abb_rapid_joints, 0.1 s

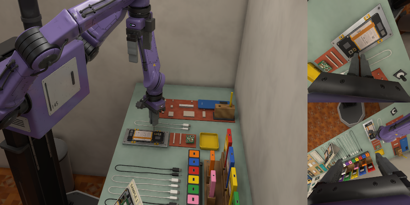R joints 143 -2 76 59 93 134 -168, 419 60 493, 0 0 -100, 0 100 0, 94. L joints 145 18 8 127 -39 -31 110, 393 236 77, 0 0 -100, -87 49 0, 7. Torso joints 750. Base. Camera 837 -819 955, -32 76 -56, 92 39 0
T_ROB_R: MoveAbsJ [142.6,-1.8,75.9,58.6,93.5,133.5,-168.3], vmax, fine, tool0;
T_ROB_R: g_MoveTo 94.0;
T_ROB_L: MoveAbsJ [145.2,17.7,8.4,127.2,-39.2,-30.9,109.6], vmax, fine, tool0;
T_ROB_L: g_MoveTo 7.4;
Set_torso [749.5];
Set_base [0.0,0.0,0.0];

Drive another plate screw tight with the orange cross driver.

T_ROB_L: MoveAbsJ [145.0,17.5,8.3,127.3,-39.5,-30.4,109.5], vmax, fine, tool0;
T_ROB_L: g_MoveTo 0.0;
